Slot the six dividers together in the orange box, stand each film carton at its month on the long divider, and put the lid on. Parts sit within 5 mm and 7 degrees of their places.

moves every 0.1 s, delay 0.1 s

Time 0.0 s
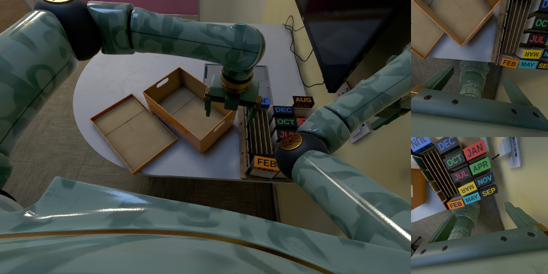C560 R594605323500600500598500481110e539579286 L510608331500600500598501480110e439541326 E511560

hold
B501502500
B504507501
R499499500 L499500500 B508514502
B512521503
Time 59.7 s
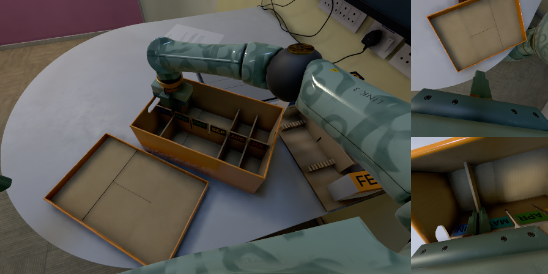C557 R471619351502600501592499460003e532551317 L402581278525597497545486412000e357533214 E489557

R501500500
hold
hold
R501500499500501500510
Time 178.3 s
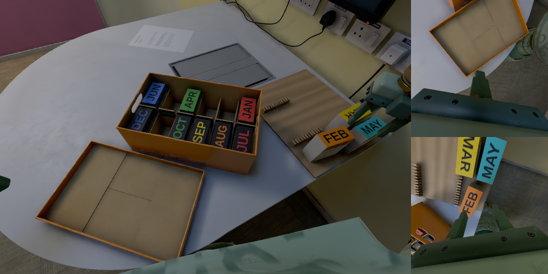C557 R592591317500600500586500449056e631534255 L402581277525597497545486412000e357533214 E489557

R500501500500481500500
R500501500500481500500
R500500500500481500500
R500500500500481500500
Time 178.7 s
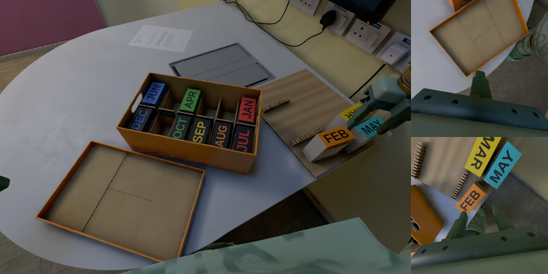C557 R593592317500600499597500476056e631534256 L402580277525597497545486412000e357533214 E489557

R500501500501481500500
R500501499501481499500
R500500499500481499500
R499500500500481500500
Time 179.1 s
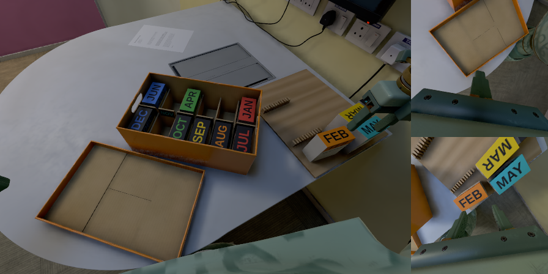C557 R592592317500600500600500500056e631534255 L402580277525597497545486412000e357533214 E489557

R500500500500482500500
R500501500500482500500
R500500500500481500500
R500500500500481500500
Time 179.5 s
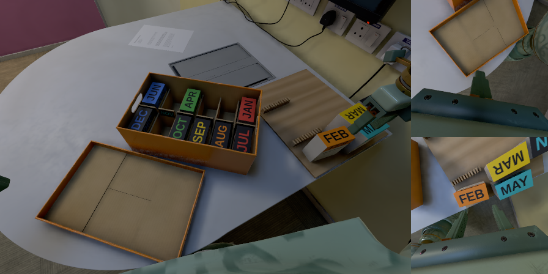C557 R592592317500600500595500531056e631533256 L402580277525597497545486412000e357533214 E489557

R500500499500481500500e500504499 Le500499500
R500501499500481500500
R500501500501481500500
R499501500500481500500
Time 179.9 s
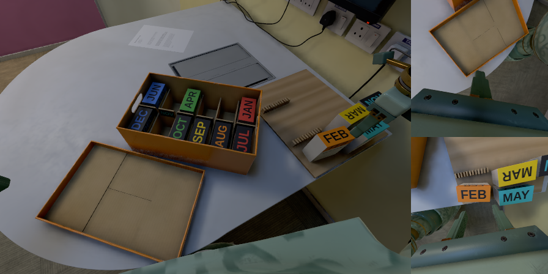C557 R592593317500600500583500556056e631535256 L402581277525597497545486412000e357533214 E489557

R499500500500481500500
R500500500500481500500
R501501499500481500500
R500501499500482500500
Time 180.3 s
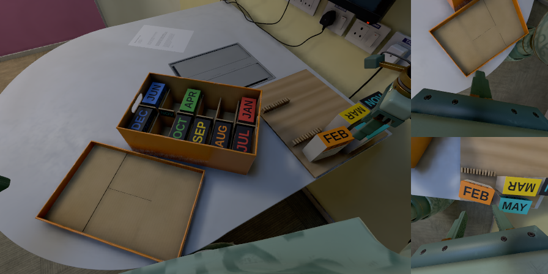C557 R592593317499600500563501577056e631535256 L402581277525597497545486412000e357533214 E489557

R500500500500482500500
R500500500500481500500
R500500500500481500500
R500500500500481500500
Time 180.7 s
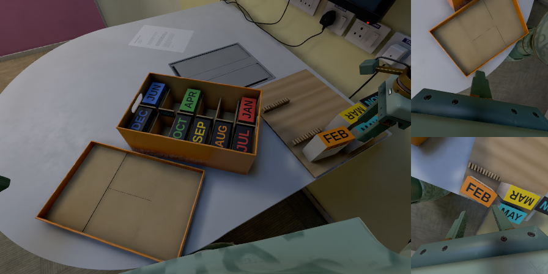C557 R592594317499600499540501592056e631534256 L402581277525597497545486412000e357533214 E489557

R500500500500481500500
R499501500500481500500
R499501500501481500500
R500501500501481500500
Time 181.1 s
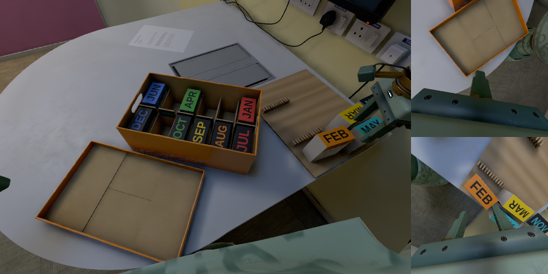C557 R592594317499600499513501599056e631534256 L402581277525597497545486412000e357533214 E489557

R500501499500481500500
R500501499500481500500
R500501500500482500500
R498503501500483500500
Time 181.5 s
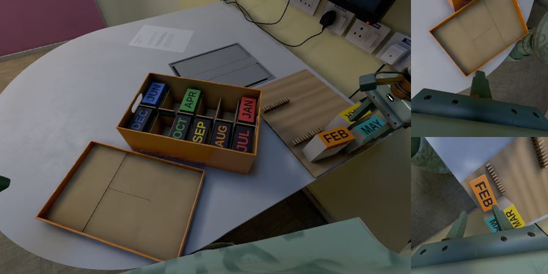C557 R592595317499600499484501599056e631534256 L402581277525597497545486412000e357533214 E489557

R492513504500488500500
R487523506500494500500
R488524506
R491517505
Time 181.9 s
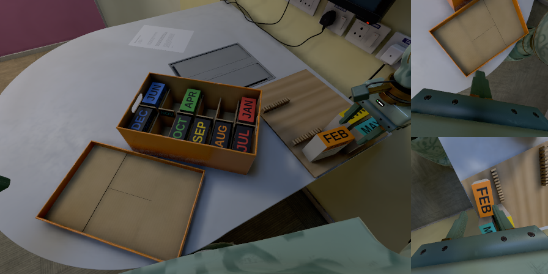C557 R588601319500600499470501595056e630535262 L402581277525597497545486412000e357533214 E489557

R495508502
hold
hold
hold
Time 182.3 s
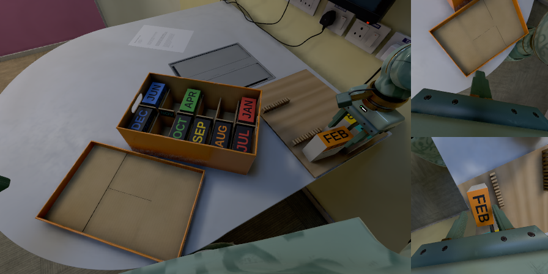C557 R587605320500600499470501595056e629535263 L402581277525597497545486412000e357533214 E489557

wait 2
R500503502
R500507504500500499500
R500512504
R500515502
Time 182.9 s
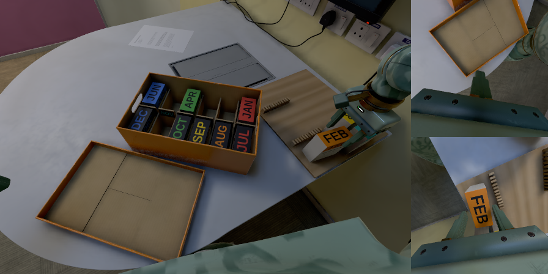C557 R586607321500600499470501595056e629535265 L402581277525597497545486412000e357533214 E489557

R501514500
R500511499
R500506499
hold
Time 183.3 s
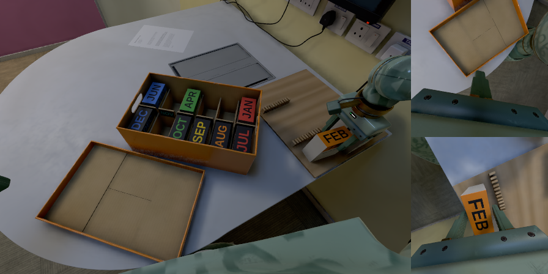C557 R587612321501600499470501595056e628536267 L402581277525597497545486412000e357533214 E489557

hold
R500500500500500500486
hold
hold
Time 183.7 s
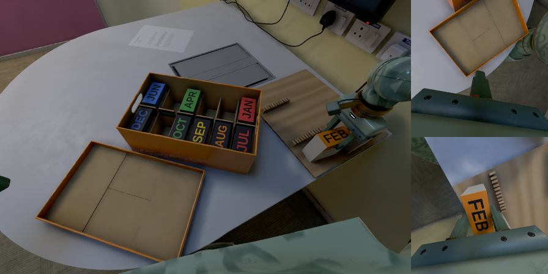C557 R587612321501600499470501595045e628536267 L402581277525597497545486412000e357533214 E489557

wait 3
R500493500
R500484500
R500470500
R500459499
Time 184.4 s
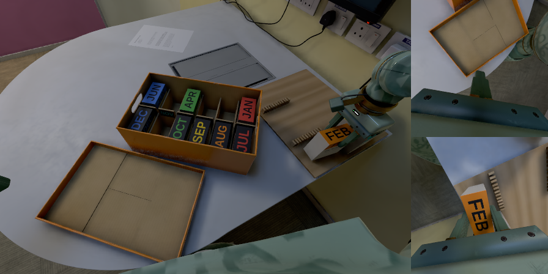C557 R587606321500600499470501595045e629535265 L402581277525597497545486412000e357533214 E489557

R500450499
R500446500
R494446502
R487451504500498500500
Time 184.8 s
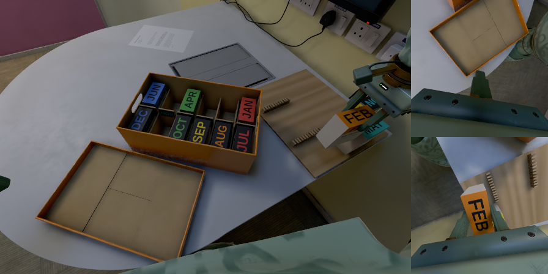C557 R586584322500600499470501595045e629533264 L402581277525597497545486412000e357533214 E489557

R476467509500491500500
R467484513500484500500
R458495517500481500500e483493541
R453499518500481500500e478494543
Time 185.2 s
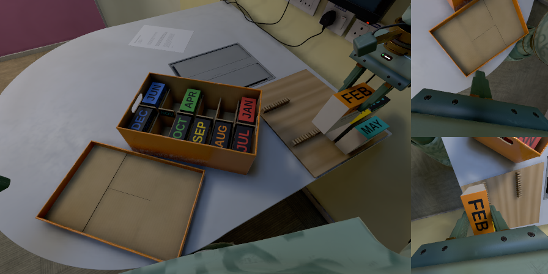C557 R573576327501600499452501588045e624531277 L402581277525597497545486412000e357533214 E489557

R451500519501481500500e473495544
R450501519501480501500
R450500519501480501500
R450500519500480500500
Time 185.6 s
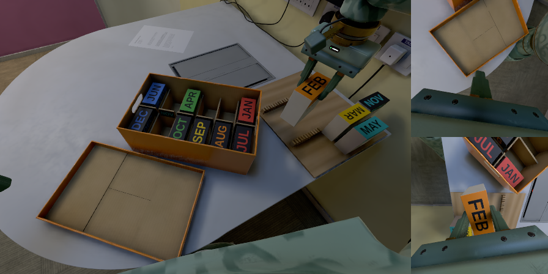C557 R552577335501600499429501571045e612531296 L402581277525597497545486412000e357533214 E489557

R450500519501480500500
R450501519501481501500
R450501519501481501500
R451500519501481501500
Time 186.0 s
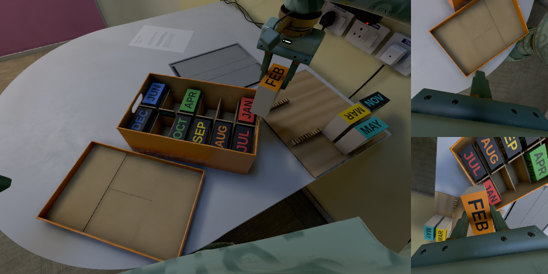C557 R531577344501600500412501548045e594531310 L402581277525597497545486412000e357533214 E489557

R454500518501482501500
R460500516500484500500
R470500512501488500500
R480499508501492501500
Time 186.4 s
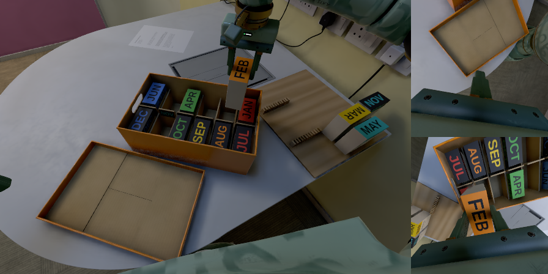C557 R514577350501600500404501527045e578533318 L402581277525597497545486412000e357533214 E489557

R491499504
hold
hold
hold
hold
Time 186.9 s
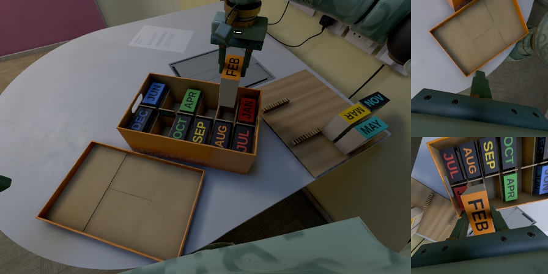C557 R512577351500600501403500524045e576533318 L402581277525597497545486412000e357533214 E489557

R501506499
R501514498500500499500
R502525499
R501532499
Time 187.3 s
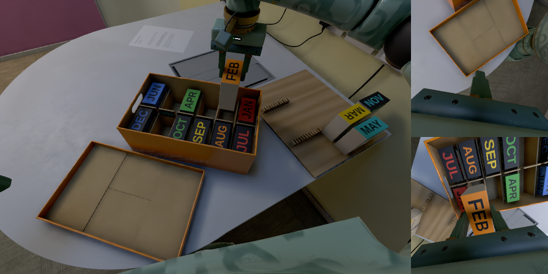C557 R512583351501600500403501523045e576537318 L402581277525597497545486412000e357533214 E489557

R501538499501501500500
R500539500
R500539500
R500537500
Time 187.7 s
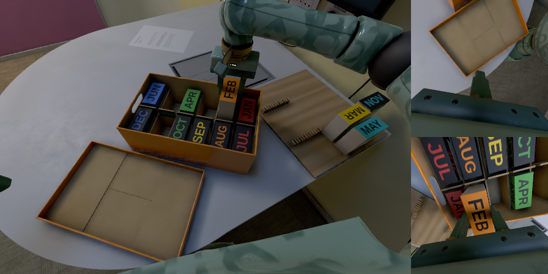C557 R512600351502600501403501524045e576548317 L402581277525597497545486412000e357533214 E489557

R501531500
R501524500
R500517499
R500513499
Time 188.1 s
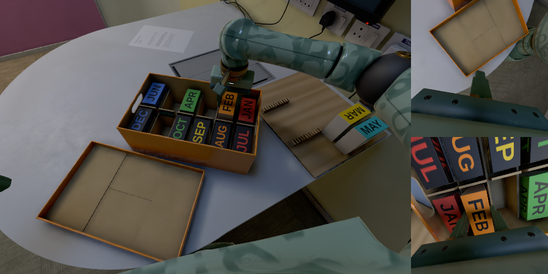C557 R512612351502600501403501524045e575554316 L402581277525597497545486412000e357533214 E489557

hold
R500502499500500500510
R500500499500500500506
hold
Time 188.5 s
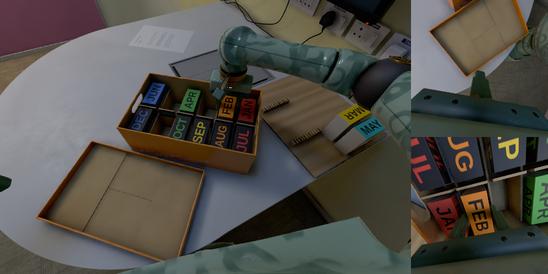C557 R512614351502600501403501524054e575556315 L402581277525597497545486412000e357533214 E489557

hold
hold
hold
R500492500
R500484500
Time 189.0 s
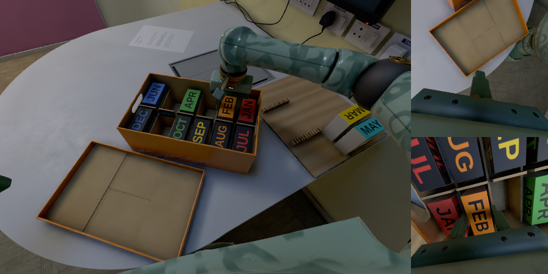C557 R512613351502600501403501524051e575556315 L402581277525597497545486412000e357533214 E489557

R500473500
R501465499500500500505
R507459500
R513459500499502500500
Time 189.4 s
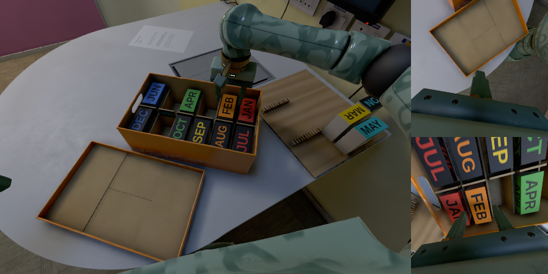C557 R513601351501600501403501524056e576550317 L402581277525597497545486412000e357533214 E489557

R513472500499509500500
R511488500500516500500
R511498500500519500500
R514499500500519500500
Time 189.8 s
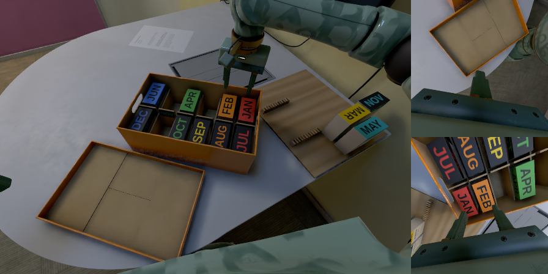C557 R518592351501600501409501543056e581541316 L402581277525597497545486412000e357533214 E489557

R517499500500519500500
R518500500500519500500
R519501501499519500500
R520500501499519500500
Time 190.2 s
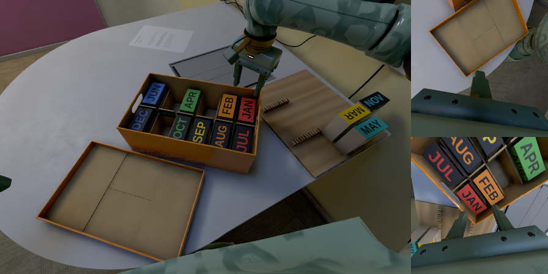C557 R526592352502600500425501566056e587540314 L402581277525597497545486412000e357533214 E489557

R519500500500520500500
R519500500500520500500
R519500501500519500500
R519500501500519500500
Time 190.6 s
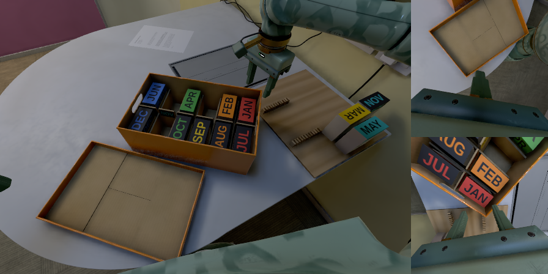C557 R533592352501600500444501583056e592538312 L402581277525597497545486412000e357533214 E489557

R519500500500519500500
R519500500500519500500
R519500500500519500500
R519500501500519500500
